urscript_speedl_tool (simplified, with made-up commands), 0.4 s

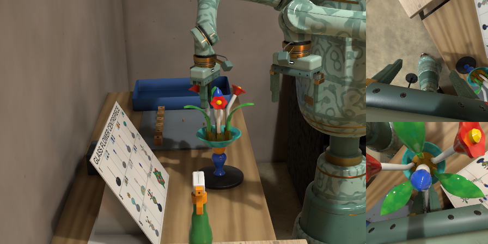R 45 597 1654, -1 100 0, -49 -1 -87, 11. L 257 486 1330, 1 100 0, -71 0 70, 110. Base. Camera 847, -2 37 93, 100 4 0

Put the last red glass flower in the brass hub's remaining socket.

right: speedl(in_tool([0.000, -0.001, 0.037, 0.00, 0.00, 0.00]), a=5)
right: rq_move(240)
left: speedl(in_tool([0.000, 0.000, 0.000, 0.00, 0.00, 0.00]), a=5)
left: rq_move(0)
set_base([0.000, 0.000, 0.000])
